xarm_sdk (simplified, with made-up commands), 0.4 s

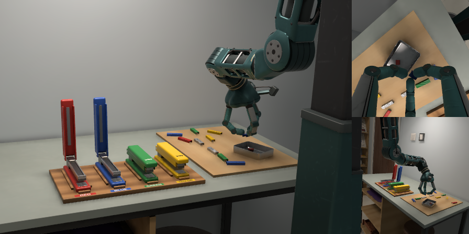R 399 -66 76, -9 -19 -98, -42 90 -13, 15, tips 0 -15 135, 14 8 137, -14 8 136. Base. Camera -759 659 473, 89 -38 -25, -39 -92 3
arm.set_servo_cartesian([398.6, -66.1, 75.9, -172.2, -9.2, -156.2])
arm.set_gripper_position(84)
arm.move_thumb(0.0, -15.0, 135.3)
arm.move_index(13.8, 7.9, 136.5)
arm.move_middle(-13.7, 7.9, 136.4)
base.move(0.0, 0.0, 0.0)

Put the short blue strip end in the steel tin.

arm.set_servo_cartesian([401.6, -102.4, 51.6, -173.0, -7.1, -162.6])
arm.set_gripper_position(69)
arm.move_thumb(0.0, -15.1, 135.3)
arm.move_index(12.0, 7.1, 135.3)
arm.move_middle(-11.9, 7.1, 135.2)
